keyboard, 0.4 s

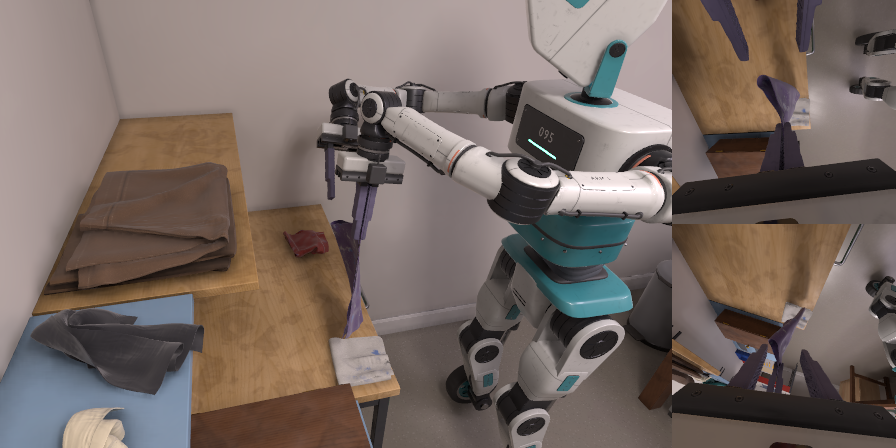R 36 501 880, 3 70 -72, 95 21 24, 60. L 62 517 750, -12 97 -19, 96 16 24, 3. Base. Camera 1575, 1 55 83, 100 -3 0

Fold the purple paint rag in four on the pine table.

R> a9 f1 s4 q2 l1 L> x2
